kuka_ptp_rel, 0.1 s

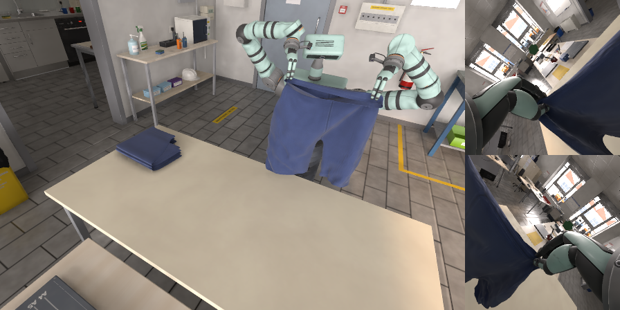R joints 153 63 -88 108 -103 85 -141, 422 -32 492, 20 7 -98, 93 30 21, 0, tips 15 37 103, 18 48 105, 4 44 103. L joints 103 95 -34 113 135 -119 85, 420 294 489, 21 -1 -98, -98 5 -21, 0, tips 11 -38 102, 19 -48 105, 4 -49 105. Torso joints 210. Base. Camera 1400 246 811, -71 -38 -60, -50 86 5

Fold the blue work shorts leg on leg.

R: PTP_REL {A1 -0.02, A2 -0.17, A3 -0.01, A4 -0.18, A5 0.00, A6 -0.01, A7 -0.01}
L: PTP_REL {A1 0.08, A2 -0.01, A3 -0.04, A4 -0.01, A5 0.08, A6 -0.08, A7 0.06}
